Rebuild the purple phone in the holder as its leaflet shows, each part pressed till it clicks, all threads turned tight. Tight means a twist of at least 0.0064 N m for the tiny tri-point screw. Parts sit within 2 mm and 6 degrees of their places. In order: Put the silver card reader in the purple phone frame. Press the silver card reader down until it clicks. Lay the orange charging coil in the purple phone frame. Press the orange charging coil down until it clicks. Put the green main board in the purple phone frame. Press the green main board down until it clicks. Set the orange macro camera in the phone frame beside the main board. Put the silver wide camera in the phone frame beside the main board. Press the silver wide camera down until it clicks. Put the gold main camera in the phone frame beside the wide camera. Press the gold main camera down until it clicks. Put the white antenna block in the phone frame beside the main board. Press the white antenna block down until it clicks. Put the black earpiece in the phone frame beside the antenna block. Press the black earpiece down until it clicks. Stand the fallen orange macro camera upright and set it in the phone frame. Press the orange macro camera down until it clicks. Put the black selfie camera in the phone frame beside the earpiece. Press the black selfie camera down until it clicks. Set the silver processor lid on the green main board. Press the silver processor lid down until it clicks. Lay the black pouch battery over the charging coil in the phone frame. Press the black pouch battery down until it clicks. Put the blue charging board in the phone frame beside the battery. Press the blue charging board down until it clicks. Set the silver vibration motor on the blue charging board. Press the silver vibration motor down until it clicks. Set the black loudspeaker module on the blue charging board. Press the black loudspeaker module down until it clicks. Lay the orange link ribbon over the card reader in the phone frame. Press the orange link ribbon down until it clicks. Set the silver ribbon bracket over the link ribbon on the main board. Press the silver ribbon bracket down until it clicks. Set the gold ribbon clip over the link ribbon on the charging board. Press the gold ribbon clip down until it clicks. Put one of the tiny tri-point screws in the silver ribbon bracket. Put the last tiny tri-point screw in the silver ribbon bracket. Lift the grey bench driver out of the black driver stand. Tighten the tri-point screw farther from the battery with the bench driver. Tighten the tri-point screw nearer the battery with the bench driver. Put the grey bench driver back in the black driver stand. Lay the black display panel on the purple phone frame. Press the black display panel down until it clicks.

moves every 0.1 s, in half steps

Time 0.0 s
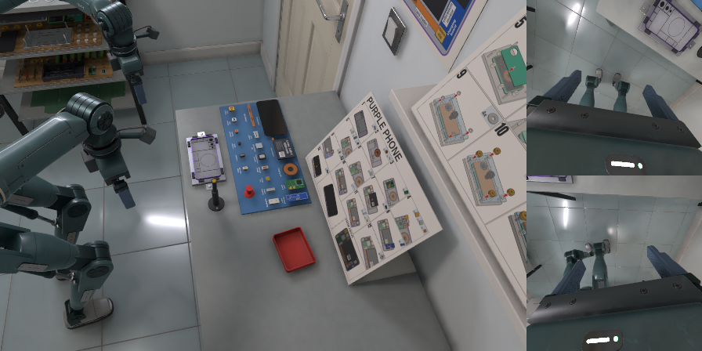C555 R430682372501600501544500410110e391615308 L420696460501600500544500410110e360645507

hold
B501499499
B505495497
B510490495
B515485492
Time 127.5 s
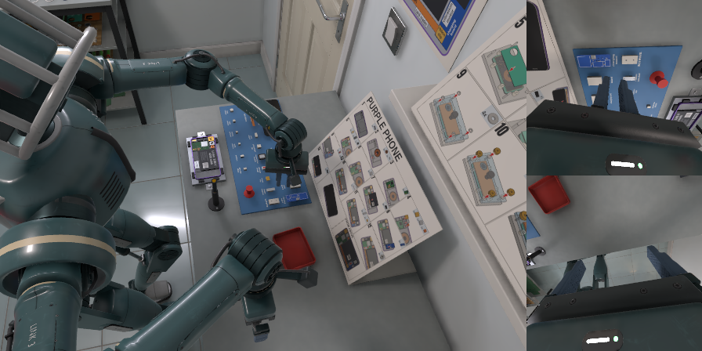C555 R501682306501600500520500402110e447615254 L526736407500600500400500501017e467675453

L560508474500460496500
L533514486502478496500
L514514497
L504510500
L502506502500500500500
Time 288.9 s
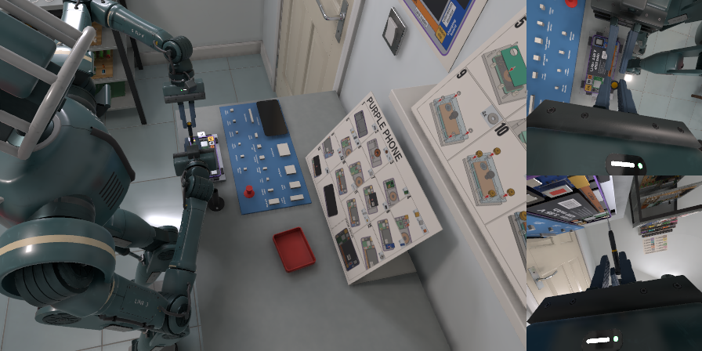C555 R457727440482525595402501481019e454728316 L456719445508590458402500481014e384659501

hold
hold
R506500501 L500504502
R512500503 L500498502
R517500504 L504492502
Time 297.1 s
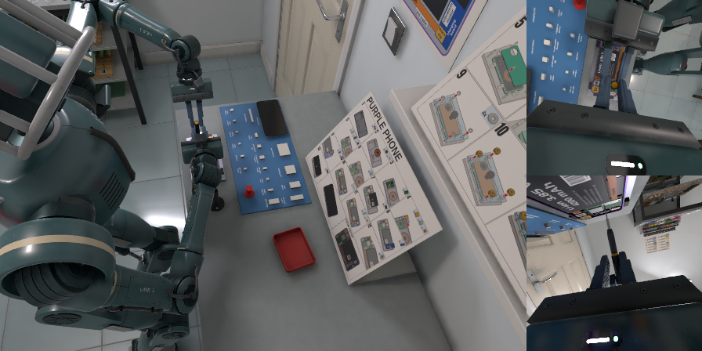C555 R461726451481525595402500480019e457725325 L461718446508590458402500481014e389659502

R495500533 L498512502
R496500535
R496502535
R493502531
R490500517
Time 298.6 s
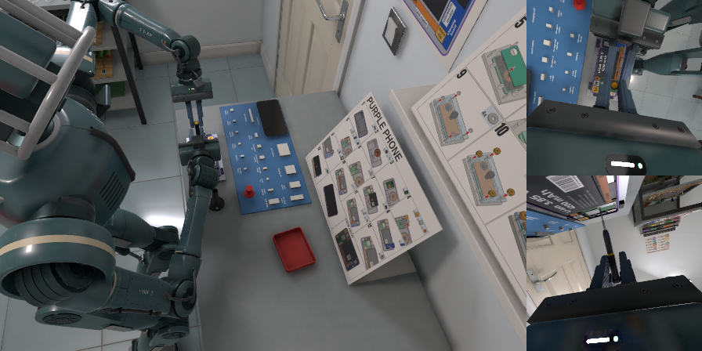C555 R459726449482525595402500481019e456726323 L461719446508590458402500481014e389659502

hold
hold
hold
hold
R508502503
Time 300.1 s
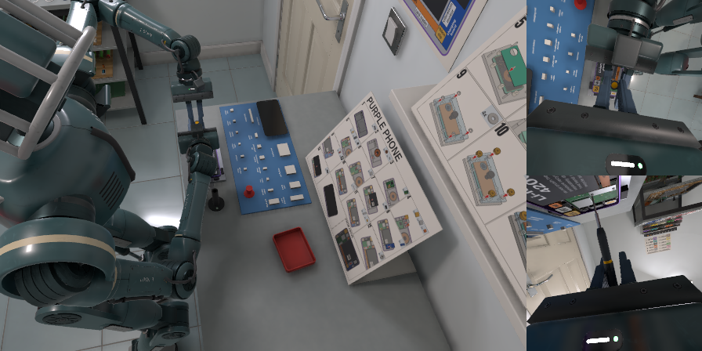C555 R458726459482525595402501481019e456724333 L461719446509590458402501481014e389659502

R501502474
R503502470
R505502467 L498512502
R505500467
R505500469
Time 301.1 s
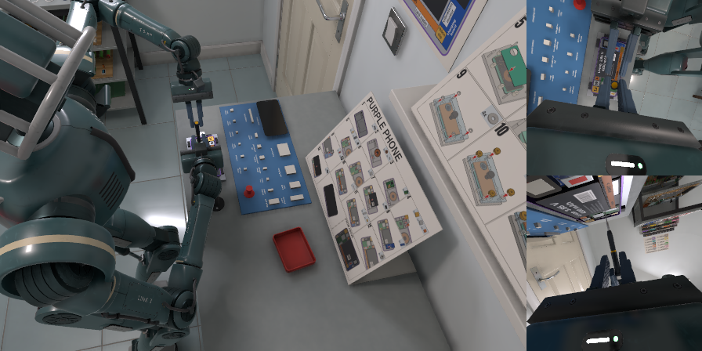C555 R462727441482525595402501481019e457726318 L461719446508590458402500481014e389659502

R503500490
hold
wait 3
R502502502
hold
hold
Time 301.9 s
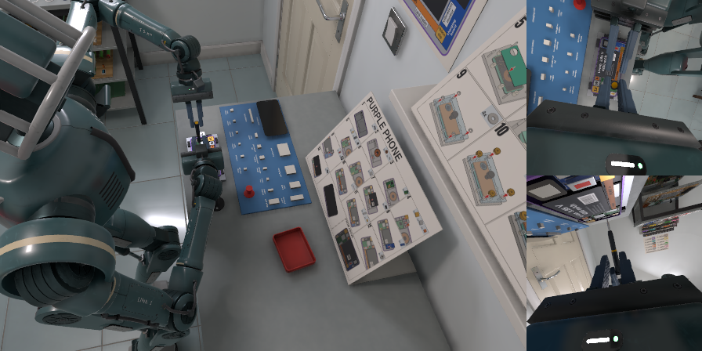C555 R462727441481525595402500481019e457726316 L461719446508590458402500481014e389659502

hold
R503498488 L498506502
R507496469 L498498502
R512492442 L500484500
R516486422500500500503 L500470498
R519482410 L502464496
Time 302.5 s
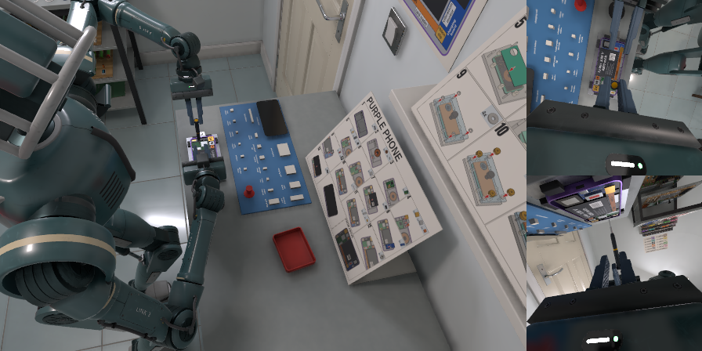C555 R464725429482525595402500481022e458726305 L461715446508591459402500481014e389658502

R518480406500500500510 L503462492
R518476406 L511464471
R518472408500500500513 L521468448
R518470408 L528474425e572476500
R518468408500498500514 L533474408e594466494
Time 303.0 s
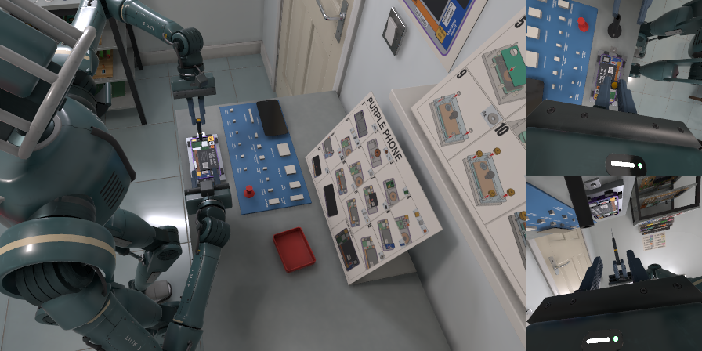C555 R469718403482526595402501482043e457718280 L465706435508591459402500481014e399655502

R518466408 L534474402
R518468408500500500514 L534478404
R519468410 L533482408
R519468410502500500513 L529490410
R519468412 L522500421
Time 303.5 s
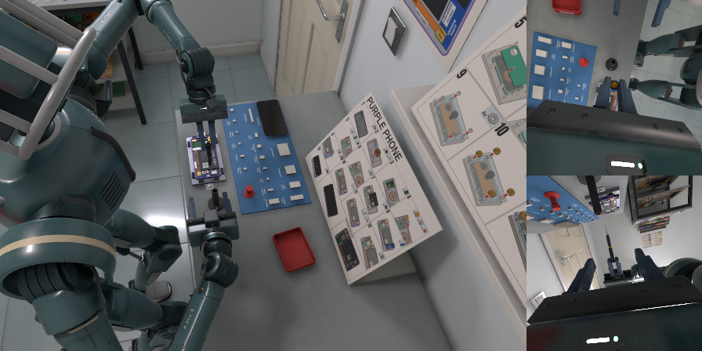C555 R474708377482526595402501481075e451704258 L473701409508591459402500481014e428647495

R517472418500498502505 L517508432
R512478440 L511510453
R510486463500500500500 L507508471
R504494483 L503504486
hold
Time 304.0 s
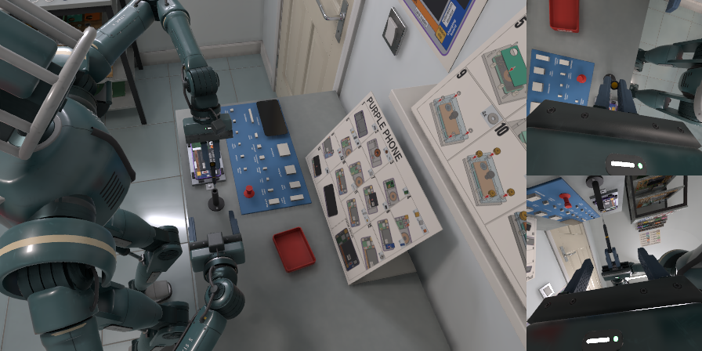C555 R477703363482526595402501481080e445694248 L476703397508591458402500481014e440646488

hold
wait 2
L498502502
L498506502
L498518500
L500532500
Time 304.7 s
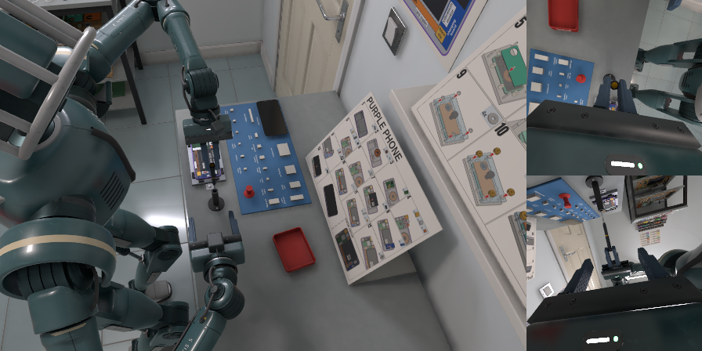C555 R477703363482526595402501481080e445694248 L476704397508591458402500481014e440647488

L500544500e508510495
L500550500e508514497
L498550500
L498548502
R502502500 L497556506
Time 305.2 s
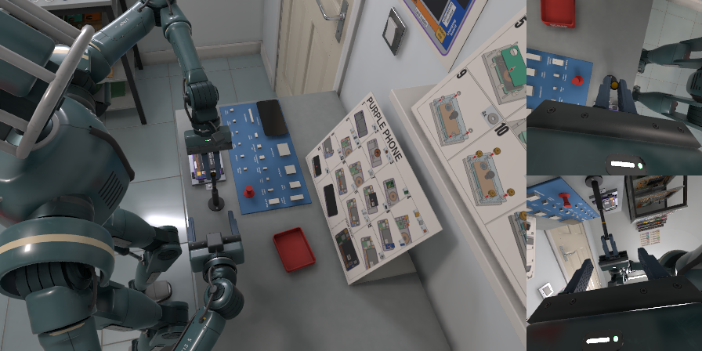C555 R477703363482526595402501481080e445694249 L476714397509590457402501481015e440651488

L498558504
L498542504
L498532504506500503513
hold
L502510498
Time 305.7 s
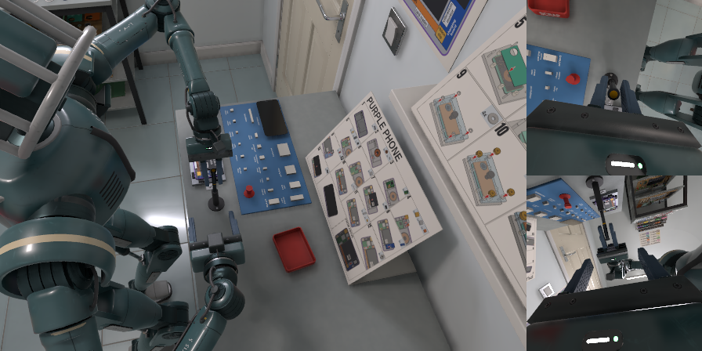C555 R478703363482526595402500481080e445694249 L476722398507591458402499481028e442654487

hold
hold
hold
hold
L500500500
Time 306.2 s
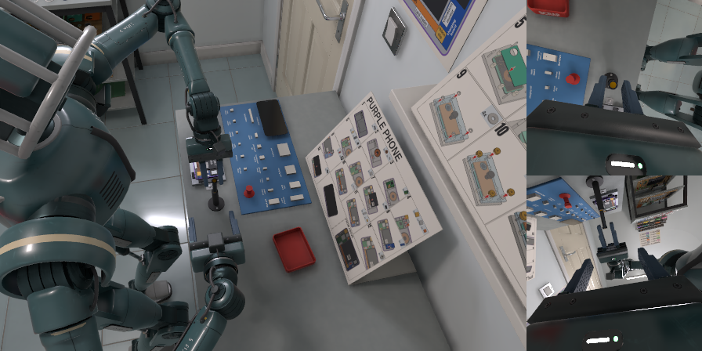C555 R477703363482526595402501481080e445694249 L475722398508591459402500481028e442654487

hold
hold
L500494504
L499486508
L500476516500504500500
L503474524500512500505
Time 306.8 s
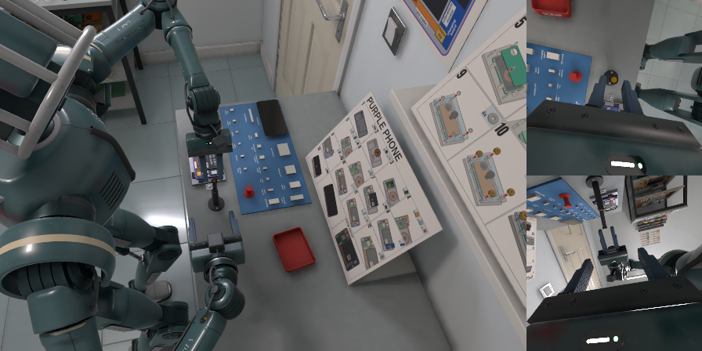C555 R477703363482526595402501481080e445694249 L475718400507591459401500483030e440653489

L512484535502530500500
L521496548506546499506
L526508556508558499500
L530516559508566497505
L531518561508570495500
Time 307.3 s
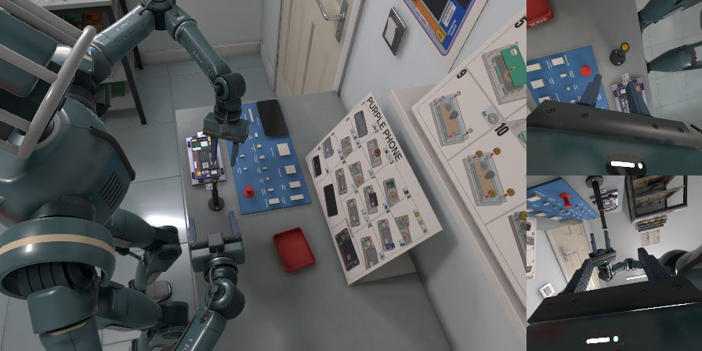C555 R477703363482526595402501481080e445694249 L482719414489593465405501532044e439654489

L531518561507570493506
L531518561507570493500e521502486
L531518561507570491506e522498484
L533518561507570491500
L533518563507570491505
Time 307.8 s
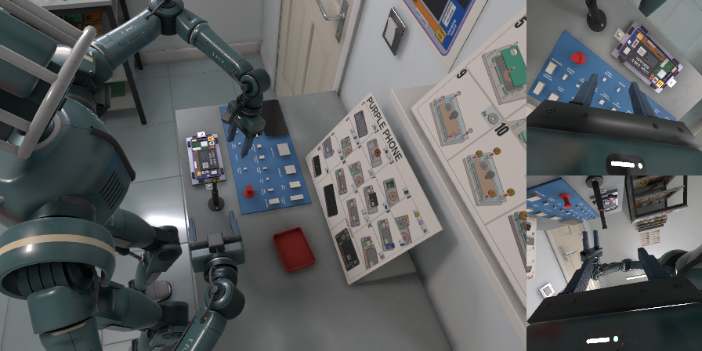C555 R477703363482526595402501481080e445694249 L491723431478596484446502584060e444655486

L533520563507570491500
L533520563505570491506
L533520563501570492500
L533522561499568490506
L533524563499570488500
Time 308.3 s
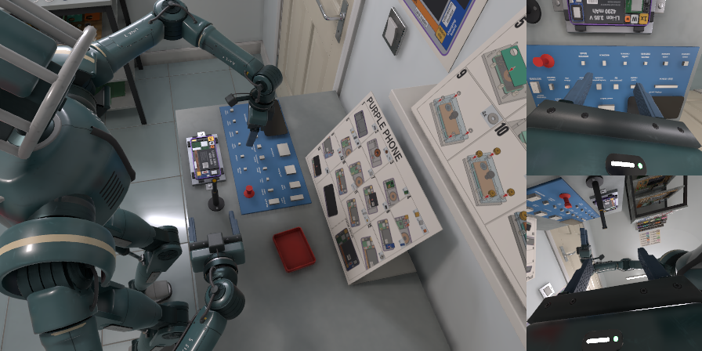C555 R477703363482526595402501481080e445694249 L500729449481598500509502600073e447657484

L531524563497570490505
L533524561495570490500
L533526561495568490505e494504505
L533524561497568490500
L533520561495570490500
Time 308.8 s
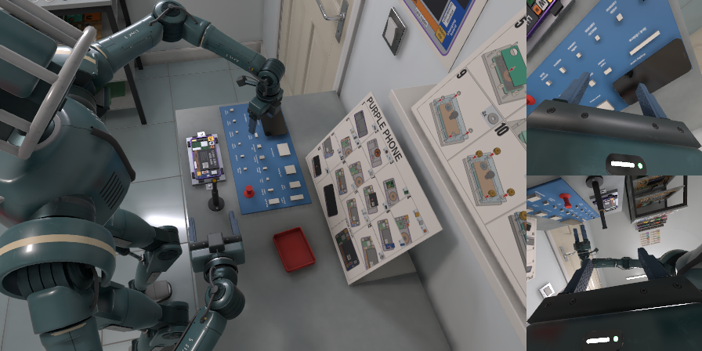C555 R477703363482526595402501481080e445694249 L509736466492600505568501573083e445660485

L533516561493570491500
L533510561493568493500
L528506553493562495500
L525504546493554495503
L517508530496538496500
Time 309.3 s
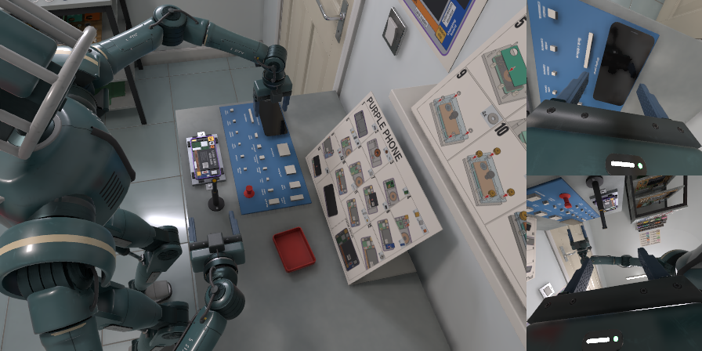C555 R477703363482526595402501481080e445694249 L517738481500600501597500525086e445663485

L510514515498520498500
L505512506
L500508502500502500500
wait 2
L500500500
hold
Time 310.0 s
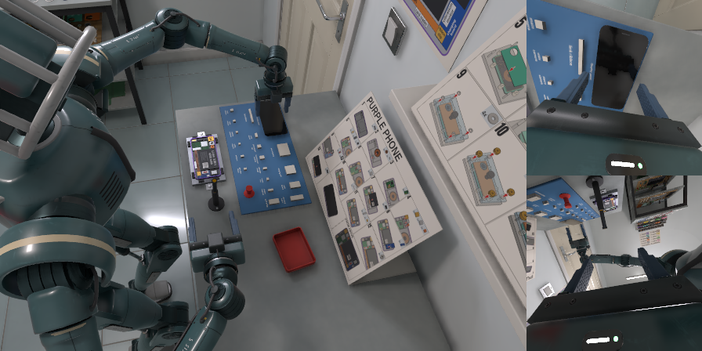C555 R477703363482526595402501481080e445694249 L518740482500600501598500519086e445665484

hold
L500508500
L502516500
L502522498
L502522498
L500520500
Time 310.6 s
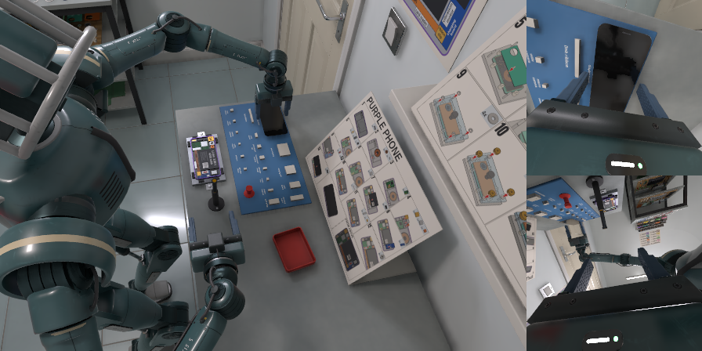C555 R477703363482526595402501481080e445694249 L518745481500600501598500519086e446667483

L500514500
L500508500
hold
L500500500
L500500500500500500489
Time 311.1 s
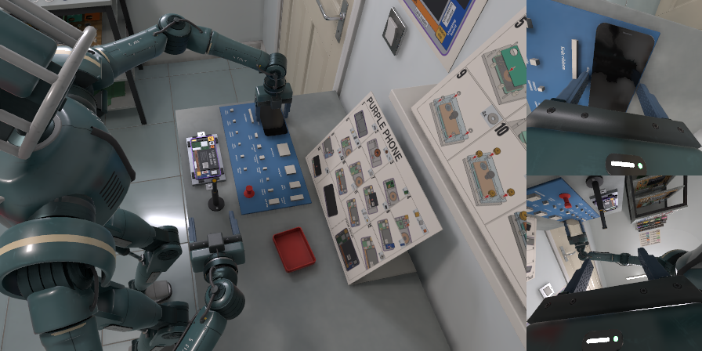C555 R477703363482526595402501481080e445694249 L518747481500600501598500519086e447668483

hold
hold
hold
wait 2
L500488500
L498474496
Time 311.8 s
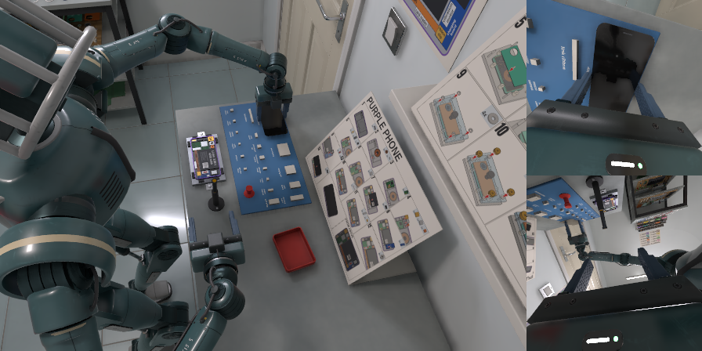C555 R477703363482526595402501481080e445694249 L518746481500600501598500519077e446668483

L482462486
L465458472
L443470454
L425484440
L414492433e449480532
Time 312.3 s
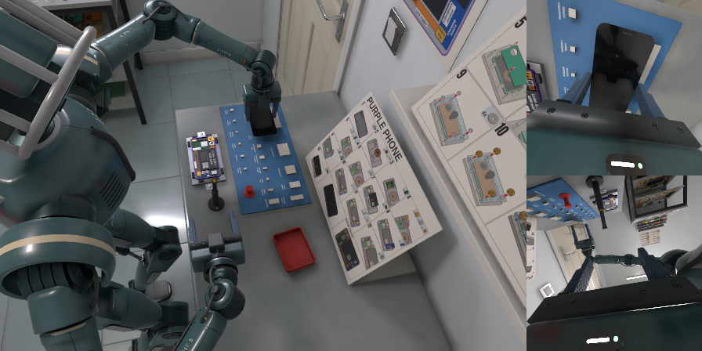C555 R477703363482526595402501481080e445694249 L506738472501600501598499519077e436662491

L412498431
L412500429
L414500429
L414502429
L414504431
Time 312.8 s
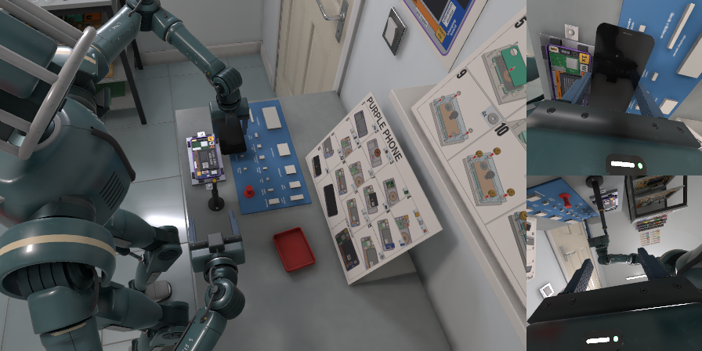C555 R477703363482526595402501481080e445694249 L482737453501600501598499519077e425660497

L417512434
L427518441
L449522457
L471524477e508504497
L487518491e506502497
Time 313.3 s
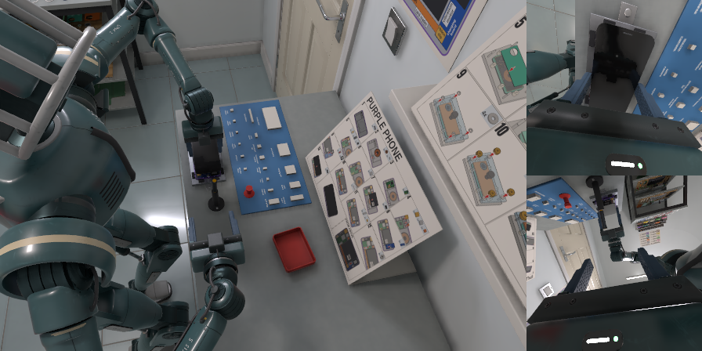C555 R477703363482526595402501481080e445694249 L465742440500600501598499519077e424663497

L498510496
hold
hold
hold
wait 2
L502504500
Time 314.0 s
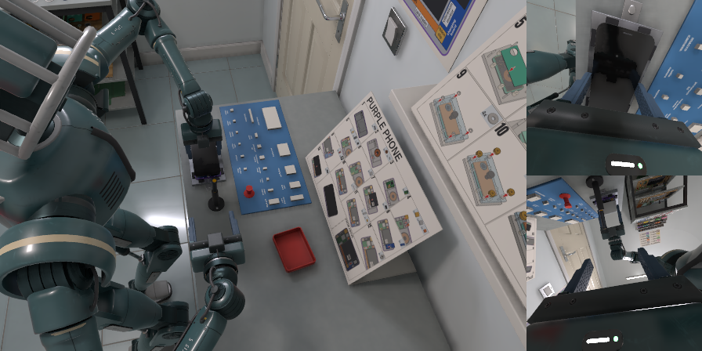C555 R477703363482526595402501481080e445694249 L465744439500600501598500519077e424663497

L502508500500500498500
L502508498
L500504498
L500502500
L500502500500500500505
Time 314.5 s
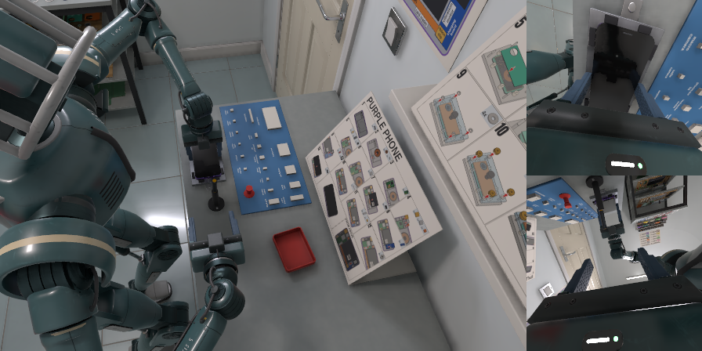C555 R477703363482526595402501481080e445694249 L465745439501600500598499519077e425664497

hold
hold
hold
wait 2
L500494500
L500490500
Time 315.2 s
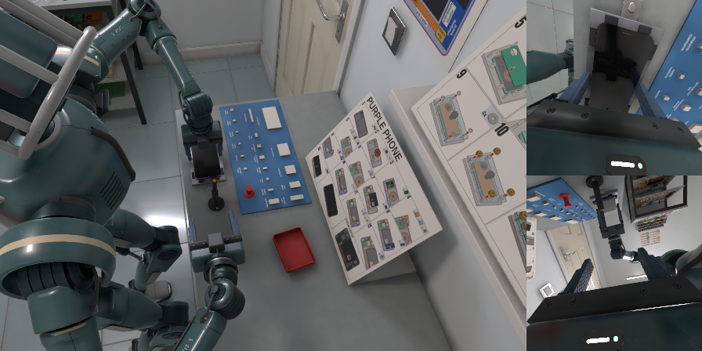C555 R477703363482526595402501481080e445694249 L465745439501600501598499519082e425664497

hold
L500498500
L500500500500500500479
hold
hold
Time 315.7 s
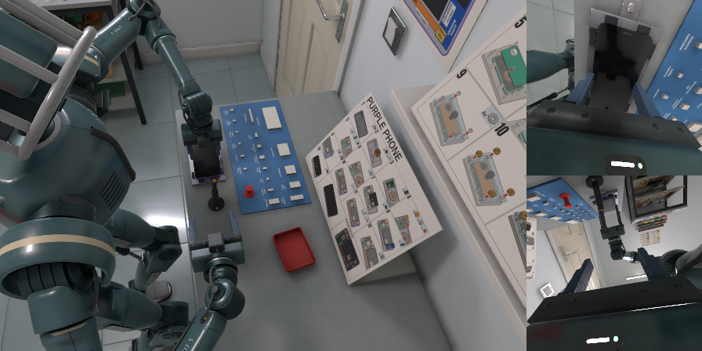C555 R477703363482526595402501481080e445694249 L465744439501600501598499519064e425664497

hold
L500502500500500500479
hold
hold
hold
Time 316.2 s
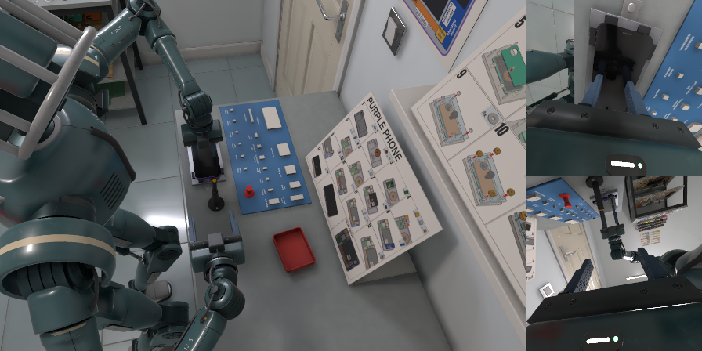C555 R477703363482526595402501481080e445694249 L465744439501600501598499519040e425664497

L500502500
L500508500
L500514500
L500524500
L500532500
L500532500
hold
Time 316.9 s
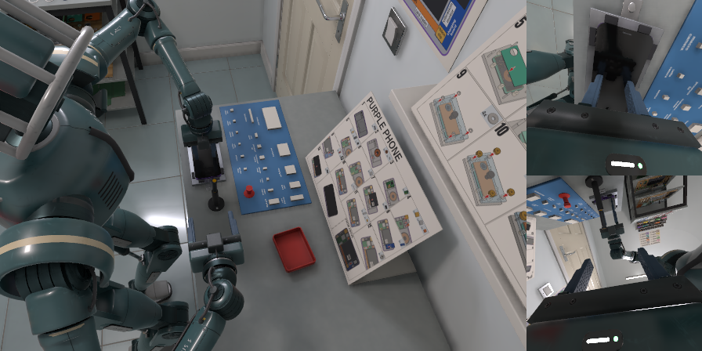C555 R477703363482526595402501481080e445694249 L465745439501600501598499519040e425664497

hold
hold
L500522500
L500510500
L500490500
L500466500500500500505
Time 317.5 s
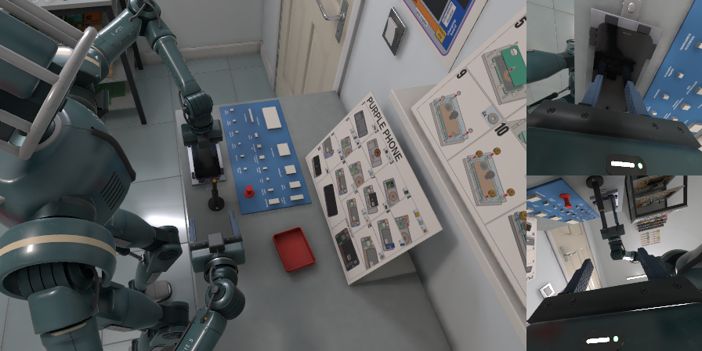C555 R477703363482526595402500481080e445694248 L465744439501600500598499519040e425664497

L500444500
L500438500500500498514
L498442500e488472505
L496444498500500500520
L496446498
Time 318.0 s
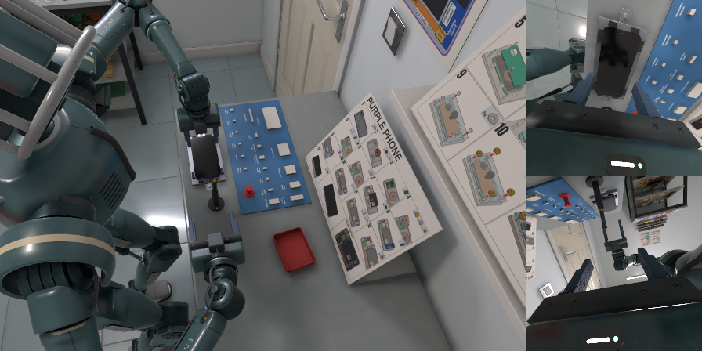C555 R477703363482526595402501481080e445694249 L465727439502600501598498519072e421658498

L496446498500500502523
L496446500
L494446499500500500521
L494448499
L496452498500500500511
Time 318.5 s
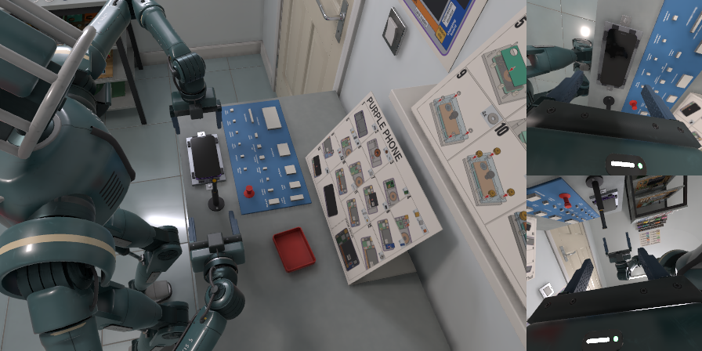C555 R477703363482526595402501481080e445694249 L463712438501600501598498519108e418653499

L498464498
L500476500
L500490500
hold
L500500500
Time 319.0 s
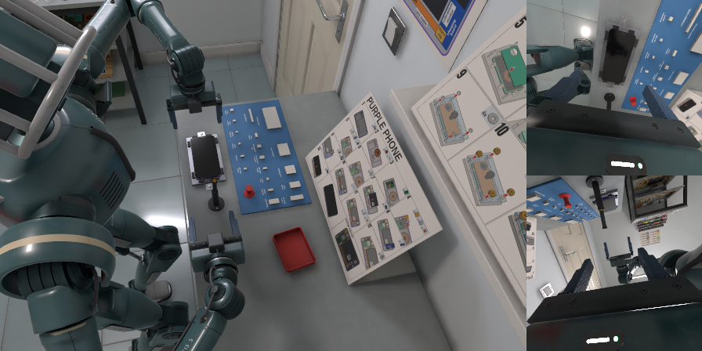C555 R477703363482526595402501481080e445694249 L463707438501600501598499519110e418651499

hold
hold
hold
hold
hold
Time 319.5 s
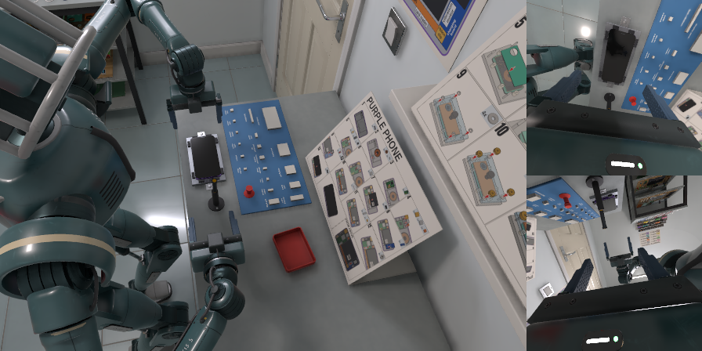C555 R477703363482526595402501481080e445694249 L463707438501600501598499519110e418651499

done
